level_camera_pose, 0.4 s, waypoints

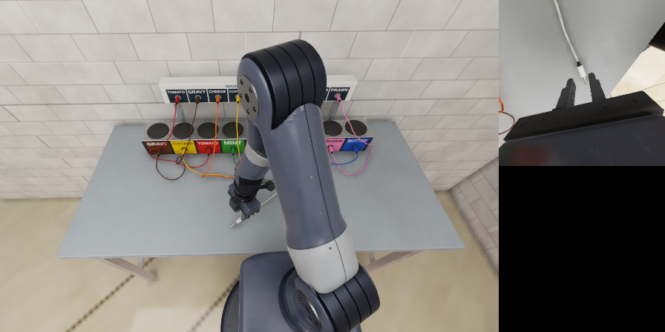R -29 730 312, -13 99 -9, 59 0 -81, 28. Base. Head 0 55. Camera 1571, 0 82 57, 100 0 0
R493682328487599491559500419028 B500500500 E500500

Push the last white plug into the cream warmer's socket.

R492688328488599491561500421028
